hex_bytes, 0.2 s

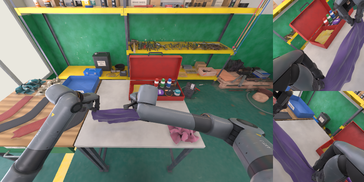R -7 465 373, 0 100 0, -33 0 94, 0, tips 17 35 124, 24 53 126, 6 50 125, -14 43 56. L -231 465 365, -1 100 0, -42 0 -91, 0, tips 16 -37 123, 24 -51 125, 6 -49 125, -14 -42 56. Base. Head 0 42. Camera 1461, 0 67 74, 100 0 0

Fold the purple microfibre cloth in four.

7F5806831800800800FFF8008008008008008008008008008008008007F87F0826800800800FFF800800800800800800800800800800800800800800800800800
